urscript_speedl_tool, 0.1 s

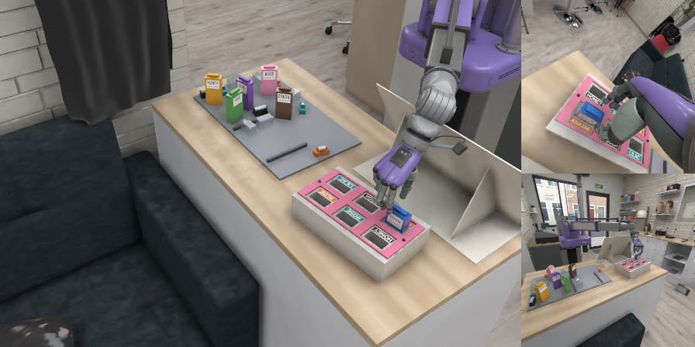R 311 851 893, 8 99 8, -78 11 -62, 41, tips 15 20 122, 24 76 123, 6 76 123, -8 31 78, -18 31 69. Base. Camera 1869, 1 65 76, 100 -1 0

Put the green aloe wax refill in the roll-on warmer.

speedl(in_tool([-0.222, 0.007, -0.013, 0.05, 0.07, 0.47]), a=5)
rq_move(141)
set_thumb([0.000, 0.000, 0.000])
set_index([0.000, 0.000, 0.000])
set_middle([0.000, 0.000, 0.000])
set_ring([0.000, 0.000, 0.000])
set_little([0.000, 0.000, 0.000])
set_base([0.000, 0.000, 0.00])
